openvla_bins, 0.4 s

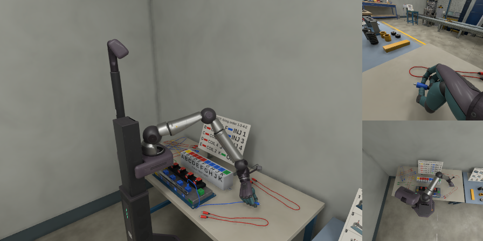R 417 472 1239, 48 87 6, -45 31 -84, 2, tips 18 34 106, 20 56 109, 7 45 63, -10 43 56, -22 42 51. Base. Camera 903, -4 -95 -32

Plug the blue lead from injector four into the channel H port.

124 109 127 116 111 131 0 128 128 128 128 128 128 128 128 128 128 128 128 128 128 128 128 128 128
